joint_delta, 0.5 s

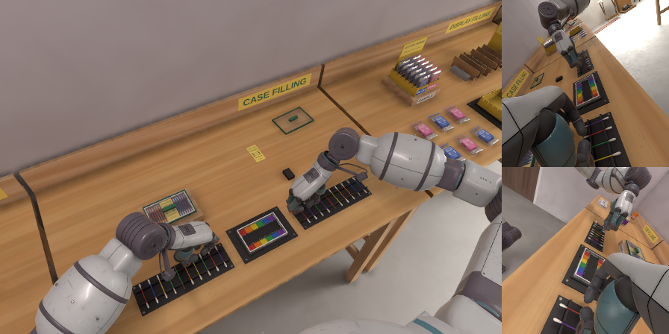R joints 126 77 -93 111 120 -66 -57, 614 -333 44, -3 0 -100, 10 99 0, 1, tips 24 42 133, 27 72 135, 8 54 93. L joints 108 45 -68 117 92 -68 -13, 629 22 69, -1 0 -100, -14 99 0, 1, tips 24 -42 134, 27 -72 135, 8 -54 93. Torso joints 282. Base. Camera 200 160 1025, 51 -35 -79, -53 -85 3

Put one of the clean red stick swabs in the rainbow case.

R495500499500498504497499t500502500i500501500m500501500 L478489495490512501435499t500498499i500500500m500500499 B500500500
